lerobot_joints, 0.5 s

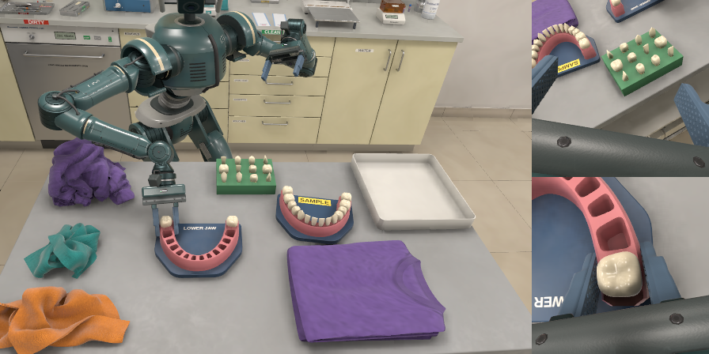R joints 68 86 -83 115 -141 66 82, 462 -501 39, 53 -42 -74, -62 -78 0, 37. L joints 52 45 -21 136 -92 72 -17, 372 72 275, 36 -82 -44, -90 -18 -39, 110. Torso joints 319. Base. Camera 1112 -986 870, -45 64 -62, 77 63 8
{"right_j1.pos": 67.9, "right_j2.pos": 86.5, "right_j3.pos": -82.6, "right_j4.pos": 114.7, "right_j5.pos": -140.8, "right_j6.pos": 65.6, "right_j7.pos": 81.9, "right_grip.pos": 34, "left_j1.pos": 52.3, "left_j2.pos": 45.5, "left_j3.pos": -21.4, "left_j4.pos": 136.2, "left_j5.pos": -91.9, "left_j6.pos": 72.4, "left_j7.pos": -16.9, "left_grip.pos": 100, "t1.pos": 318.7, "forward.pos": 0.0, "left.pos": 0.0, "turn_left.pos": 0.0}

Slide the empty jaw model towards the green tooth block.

{"right_j1.pos": 65.6, "right_j2.pos": 93.1, "right_j3.pos": -83.3, "right_j4.pos": 126.1, "right_j5.pos": -144.0, "right_j6.pos": 67.0, "right_j7.pos": 87.3, "right_grip.pos": 0, "left_j1.pos": 52.2, "left_j2.pos": 45.7, "left_j3.pos": -21.1, "left_j4.pos": 136.4, "left_j5.pos": -91.8, "left_j6.pos": 72.3, "left_j7.pos": -16.9, "left_grip.pos": 100, "t1.pos": 318.8, "forward.pos": 0.1, "left.pos": 0.0, "turn_left.pos": 0.0}
